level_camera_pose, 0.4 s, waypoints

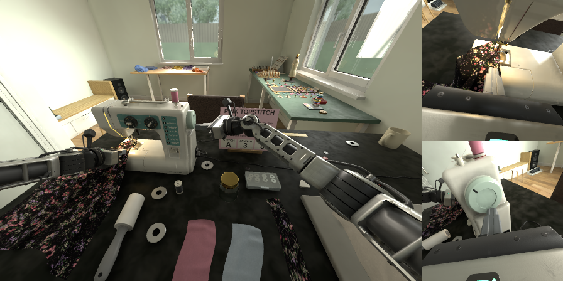R -50 276 502, -87 25 42, 43 0 90, 0. L -388 385 477, 9 49 86, 99 5 -13, 0. Base. Head 6 34. Camera 478, 0 56 83, 100 0 0
R487569375413525542543500590000 L403596369509549586599505487000 B500500500 E500500

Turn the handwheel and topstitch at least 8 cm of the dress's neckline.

R487563383413526542543500590000 L403597369509550586599505487000
